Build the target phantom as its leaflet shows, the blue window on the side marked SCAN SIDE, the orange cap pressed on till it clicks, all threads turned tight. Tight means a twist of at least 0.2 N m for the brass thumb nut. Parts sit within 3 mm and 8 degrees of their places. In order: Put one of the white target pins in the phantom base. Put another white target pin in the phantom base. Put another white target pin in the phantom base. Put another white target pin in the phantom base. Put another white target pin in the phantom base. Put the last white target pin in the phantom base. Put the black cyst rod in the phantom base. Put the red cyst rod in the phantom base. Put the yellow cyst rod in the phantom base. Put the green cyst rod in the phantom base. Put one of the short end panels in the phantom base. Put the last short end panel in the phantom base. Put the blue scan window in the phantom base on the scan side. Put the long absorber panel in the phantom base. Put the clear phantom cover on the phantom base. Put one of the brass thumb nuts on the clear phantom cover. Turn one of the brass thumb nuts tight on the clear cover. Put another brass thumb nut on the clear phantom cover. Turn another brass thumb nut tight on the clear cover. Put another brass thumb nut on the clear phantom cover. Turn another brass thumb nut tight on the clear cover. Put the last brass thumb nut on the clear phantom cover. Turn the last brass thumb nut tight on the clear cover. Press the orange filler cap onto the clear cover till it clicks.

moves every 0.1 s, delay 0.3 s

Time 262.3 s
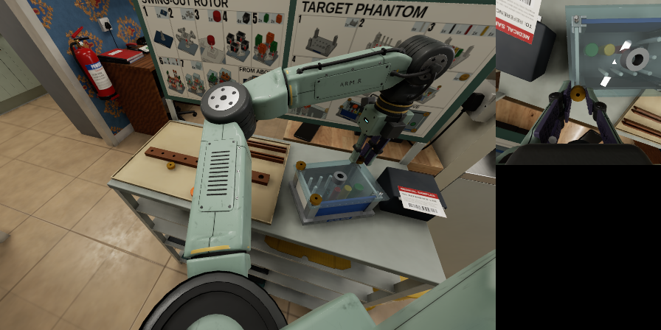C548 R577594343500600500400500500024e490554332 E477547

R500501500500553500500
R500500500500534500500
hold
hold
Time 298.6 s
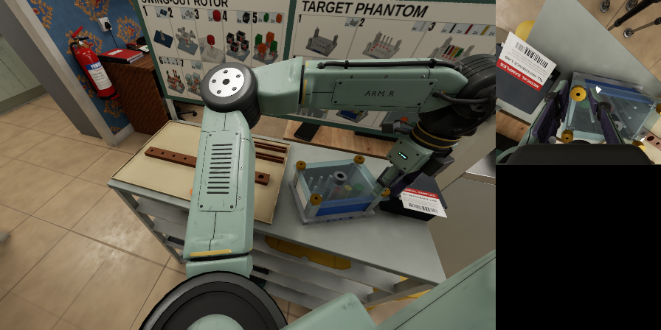C548 R581593315500600500415500448034e492544328 E477547

R500500499500443500500e501503501
R500500500500444500500
R501500500500444500500e501504502
R500500500500445500500
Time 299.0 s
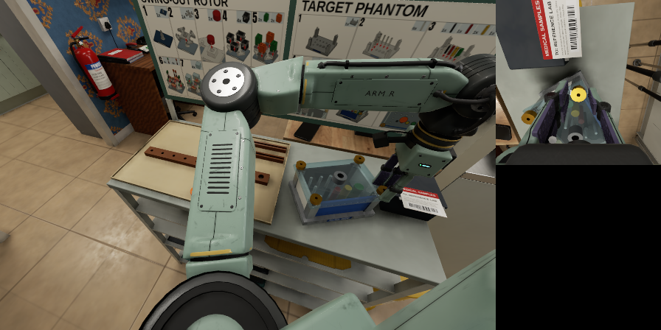C548 R581593315500600500482500402034e492544328 E477547

R500500500500443500500e500503501
R500500500500443500500
R501500500500443500500e500500500
R500500501500443500500e500499500
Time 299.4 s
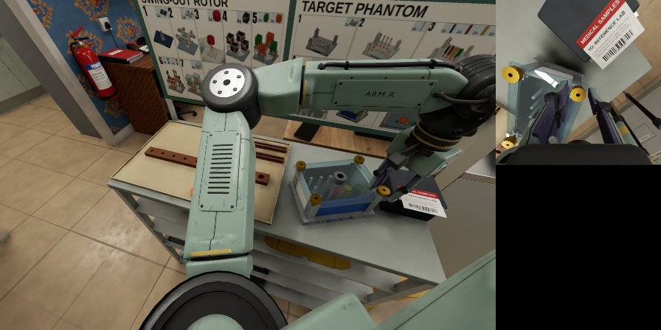C548 R581593315500600500560500420034e493544328 E477547

R500500500500445500500e500502501
R500500500500444500500e500500500
R500500500500443500500e500502501
R500500501500444500500e499500500
